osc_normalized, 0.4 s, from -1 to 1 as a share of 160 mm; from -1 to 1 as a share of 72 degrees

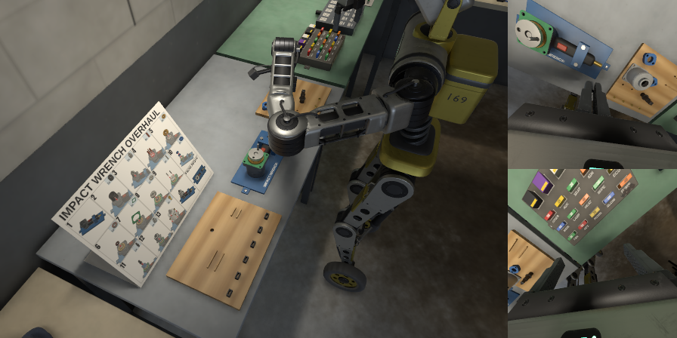R 329 -431 189, 0 0 -100, -50 -87 0, 110. L 397 138 177, 0 -1 -100, 26 -97 1, 5. Base. Camera 131 927 911, 25 -56 -79, -91 -41 0

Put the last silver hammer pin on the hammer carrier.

[0.000, 0.000, 0.000, 0.000, 0.000, 0.000, -1.00, 0.052, 0.566, 0.003, 0.000, 0.000, 0.000, 1.00, 0.000, 0.000, 0.000]
